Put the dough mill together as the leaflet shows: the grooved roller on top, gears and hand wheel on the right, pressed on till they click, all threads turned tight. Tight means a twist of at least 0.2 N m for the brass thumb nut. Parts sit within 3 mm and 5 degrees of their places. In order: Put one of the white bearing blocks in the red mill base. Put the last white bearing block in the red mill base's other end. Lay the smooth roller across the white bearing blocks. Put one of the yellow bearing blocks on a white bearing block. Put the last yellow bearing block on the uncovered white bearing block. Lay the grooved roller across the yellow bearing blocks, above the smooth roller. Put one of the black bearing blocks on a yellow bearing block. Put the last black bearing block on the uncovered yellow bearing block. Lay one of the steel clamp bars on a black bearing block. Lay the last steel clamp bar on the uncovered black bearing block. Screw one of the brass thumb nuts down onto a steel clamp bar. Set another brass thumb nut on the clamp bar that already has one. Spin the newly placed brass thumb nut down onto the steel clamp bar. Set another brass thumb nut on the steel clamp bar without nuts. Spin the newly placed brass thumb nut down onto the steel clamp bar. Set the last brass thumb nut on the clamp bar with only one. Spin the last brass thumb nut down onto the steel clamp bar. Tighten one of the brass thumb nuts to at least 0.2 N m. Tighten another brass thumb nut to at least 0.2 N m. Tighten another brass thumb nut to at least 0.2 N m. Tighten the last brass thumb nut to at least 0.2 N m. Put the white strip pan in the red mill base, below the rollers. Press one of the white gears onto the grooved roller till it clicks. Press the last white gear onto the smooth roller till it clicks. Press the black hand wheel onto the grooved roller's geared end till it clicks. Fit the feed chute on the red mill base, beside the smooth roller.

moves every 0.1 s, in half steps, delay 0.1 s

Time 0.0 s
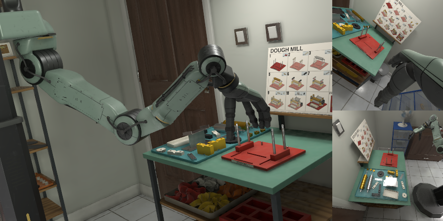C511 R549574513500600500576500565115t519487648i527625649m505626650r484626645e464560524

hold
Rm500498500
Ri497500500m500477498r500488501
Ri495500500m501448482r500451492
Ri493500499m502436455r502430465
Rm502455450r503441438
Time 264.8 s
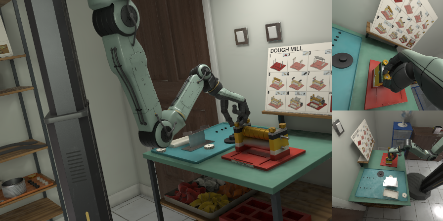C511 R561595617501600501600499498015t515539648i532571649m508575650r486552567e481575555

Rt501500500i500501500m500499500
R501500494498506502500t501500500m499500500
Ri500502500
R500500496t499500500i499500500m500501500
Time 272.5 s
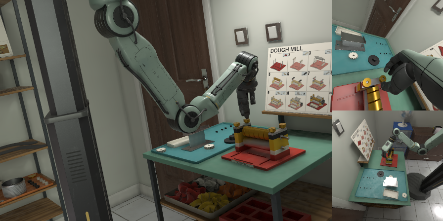C511 R574589625501600500512500599033t519530648i531582650m508582650r487549579e506568557

hold
R500512500500500502500
R500522500
R500526500
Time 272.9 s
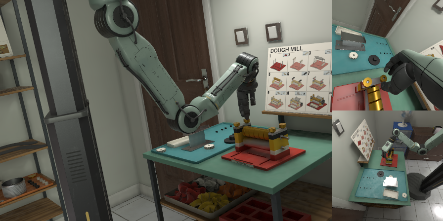C511 R574591625500600500512500599033t519530648i531582650m508582650r487549579e505568556

R500522502500502500500t500501500i500499500m500499500
R500514500t500505500i500496500m500495500
Rt500508500i500493500m500492500
R500500500i500494500m500497500
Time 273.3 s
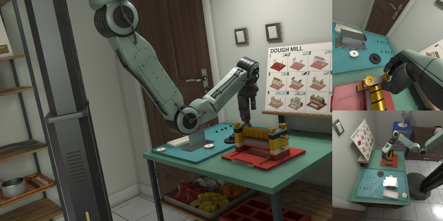C511 R574594625500600500513500599027t519533648i531579650m508579650r487549579e504568556

Rt501508498i499496499m500496498r500500499
Rt502519494i498492497m499491496r500500497
R500500500500504500500t503524491i498490496m499488495r500500496
R500498500500532500500t503523491i499490496
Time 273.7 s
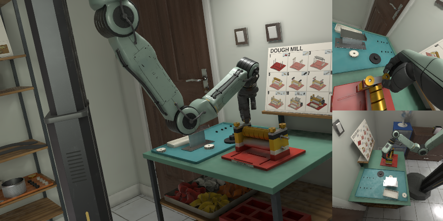C511 R574595625500600500514500599016t520539648i530575649m508575649r487549576e504569556

R498498502500562500500t503525491i499488496m500489496r500500497
R498498502500574500500t503529489i498485496m500487495r500500497
R498498502500574500500t504532487i497484495m500485494r500500497
R500498502498574500500t505533486m499484493r500501497
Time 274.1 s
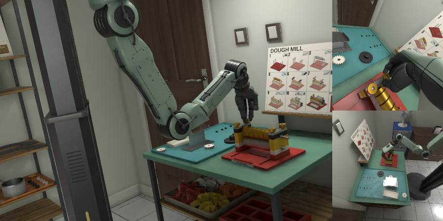C511 R573595625499600500561501579015t518540647i531574649m508574649r487549573e494572554

R500498502498572498500i497484494r500501497
R500498502498572498500r500501497
R500498502500572498500m500485493r500501497
R500498502500572500500
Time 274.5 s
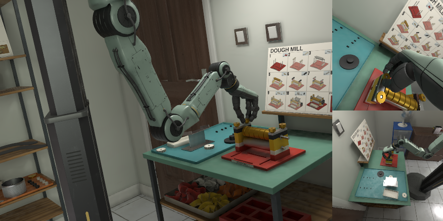C511 R573595625499600500591501542014t519540648i531574649m507574649r487550569e490573556

R502498502498574500500t505531487i497485494m500486494r500502499
R502498502498576500500
R500498500498564500500t503518494i498492497m500492497r500501500
R502498500498532500500t500502500i500499500m500499500r500499500
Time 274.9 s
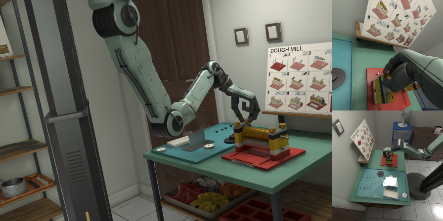C511 R573595625500600501599500484015t519540648i531574649m508574649r487552568e491570565

R502498500498508500500t500499500i500501500m500501500
hold
Rt500501499i500501500m500501499
Rt500501499i500501500
Rt500497499i500505500m500505500
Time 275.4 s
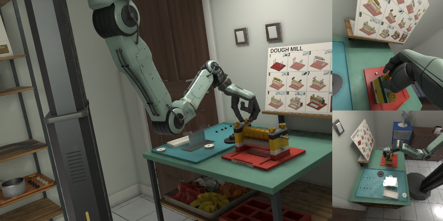C511 R573594625500600500598500480020t518537648i532576649m507576649r487551568e492570566

Rt501494500i500506500m500507501r500498505
Rt501493501r500499506
Rt501497501i499501501m501501501r500500508
R498500500500486500500r500499507
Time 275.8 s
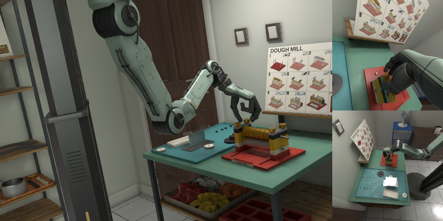C511 R573594625500600500598500480032t519530648i531581650m508582650r487550574e492570566

R498500500500456500500i499500500
R500500498500432500500r500499503
R500500496502424500500
R502500496502426500500
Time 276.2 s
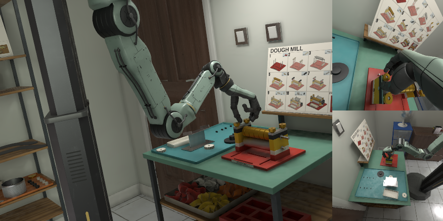C511 R573594625500600499597501524031t519531648i530581650m508581650r487548579e489573559

R502500498502428500500
R502498500502428500500
R500500498502428500500
R500500498502430500500t500499500i500501500m500499500
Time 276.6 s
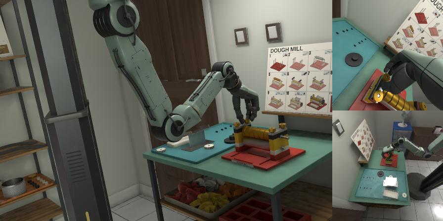C511 R573595625500600499570501571031t519531648i530581650m509581650r487548579e492573554

R502498498502448500500t500503500i500497500m500496500
R502498500502476502500t500506500i500494500m500495500
Rt500510500i500491500m500495500
R500500500t500504500i500496500m500494500
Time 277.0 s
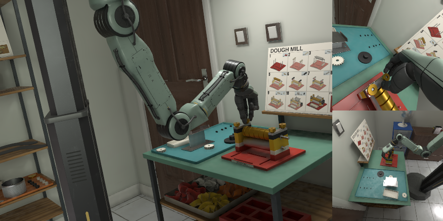C511 R573594625500600500551500586023t519535648i530577650m508577650r487548579e496572554

Rt500499500i500501500m500498500
Rt502513496i499494498m499493497r500500498
Rt503527490i498487495m499487493r500500496
Rt503523493i499489497m499489495
R500500500500520500500t503523492m499489495r500500496
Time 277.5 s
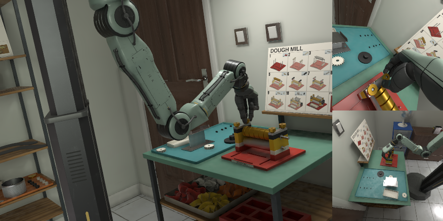C511 R573594625499600500551500586018t519538648i530575649m508574650r487548577e496572554

R500500500498548500500t503524491i498489496m499488495r500500497
R498500500498566500500r500500497
R498500502500572498500t503528489i498486495m500487494r500501497
R500498502500572498500t503530488i498484495m500485493r500501497
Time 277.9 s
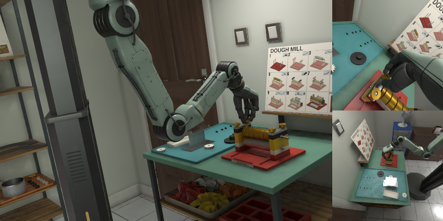C511 R573595625499600500579501561017t520539648i530575649m508574649r487548573e490573555

R500498500498570500500t504534486i498482494m499483492r500501497
R500498502498552500500i497483494r500501497
R500498502498524500500
Rr500501498
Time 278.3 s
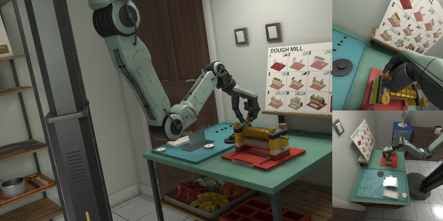C511 R573594625500600500598500521016t519539648i531574649m507574649r487550569e489573559

hold
hold
R500500500500520500500t504533486m500485493r500501500
R500500500500552500500
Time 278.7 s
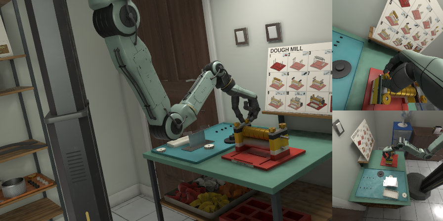C511 R573594625499600500598501519016t519538648i530574649m507573649r487551567e490572560

R500498500498568500500t504528489i498486495m500487494
R500498500498550500500t501512497i499494498m500494498
Rt500499500i499500500m499500500r500499500
R500498500500504500500i500501500m499500500
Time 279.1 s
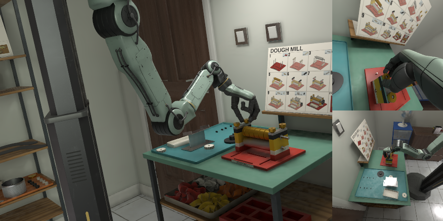C511 R573594625500600500598500482017t519538648i531575649m508574650r487552567e491570566

Ri500501500m499500500
Rt500500499i500501500m500500499
Rt500499500i500502500m500502499
Rt500495500i500505500m500506499r500499502
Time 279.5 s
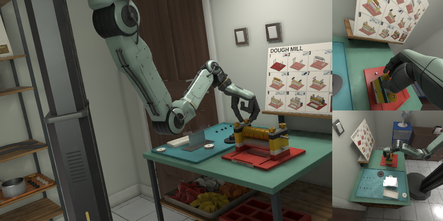C511 R573594625500600500598500480022t519535648i530577650m507576650r487551567e492570566

Rt501495500m501506500r500499506
Rt501497500r500499508
R500500500500498500500m501501501r500499507
R500502500500474500500r500499506
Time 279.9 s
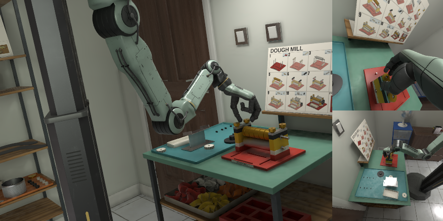C511 R573594625500600500598500480031t519531648i530581650m508582649r487549574e492570566

R500502498500442500500
R500500496500426500500t500500501
R500498496502424500500r500500501
R500498498502428500500
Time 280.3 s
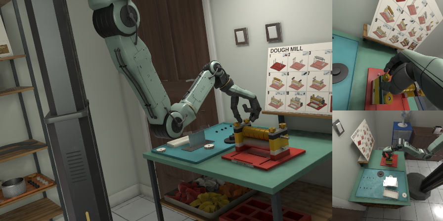C511 R573594625499600499597501523031t519531648i530581650m508581650r487548579e490573558

R500500500502428500500
R502500500502428500500
R502500498502428500500
R502498498502434500500t500503500i500499500m500498500
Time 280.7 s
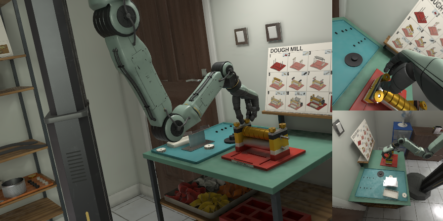C511 R573595625500600499571501570031t519531649i530581650m508581650r487548579e493573555

R502498498502458500500t500506500i500496500m500495500
Ri500492500m500495500
Rt500505500m500494500
Rt500505500m500494500
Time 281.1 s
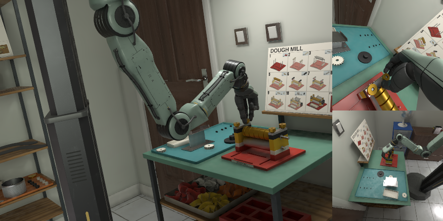C511 R574594625500600500551500586022t520536649i530577650m508577650r487548579e496572554

Rt501507498i500498499m500496498
Rt502521493i499491497m499491495r500500497
Rt504532486i498485494m499485492r500500496
R500498500500504500500t503532487
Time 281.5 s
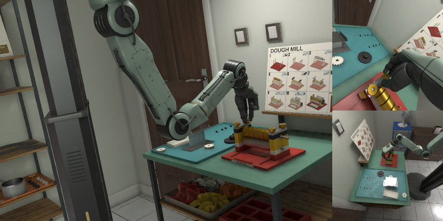C511 R573595625500600500551500586016t520540648i531574649m508574649r487548577e496572554

R500498502500530500500t503532486i497484494m499485493r500500497
R500498502500558500500t504534485i497483494m499484493r500500497
R500498502500570500500t504533485i497484494r500500497
R500498502498572500500t505532486m500485493r500501497
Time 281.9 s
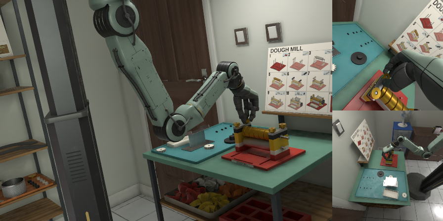C511 R573595625499600500578501562014t519540648i531574649m507574649r487548573e491573555

R500498502498572498500t505531487m500486494r500501497
R502498502498568498500t504530488i497485495r500501497
R502498502500542498500t504529488m500487494r500501497
R502498500500516500500t504528488i497486495
